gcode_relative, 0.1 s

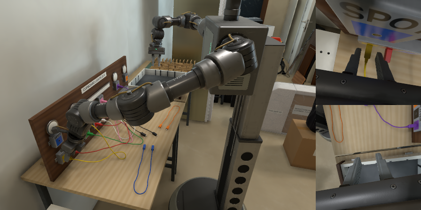R 403 -470 1101, 4 27 -96, 99 -12 0, 32. L 737 285 918, 42 -9 -90, -21 -98 0, 32. Base. Camera 297 962 1572, 6 -87 -49, -100 -6 0

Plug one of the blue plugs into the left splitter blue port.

T2 G91 G1 X-12.7 Y2.0 Z9.3 A0.0 B0.5 C-2.8 S31.8
